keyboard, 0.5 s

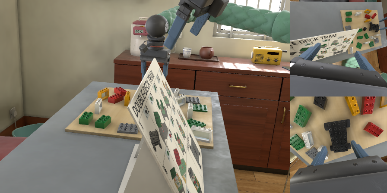R 53 341 1335, 0 100 1, -93 0 37, 77. L 89 91 749, -32 87 38, 54 -16 83, 110. Base. Camera 440, 2 30 95, 100 -5 0

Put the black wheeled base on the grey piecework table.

R> a3 f21 s4 e4
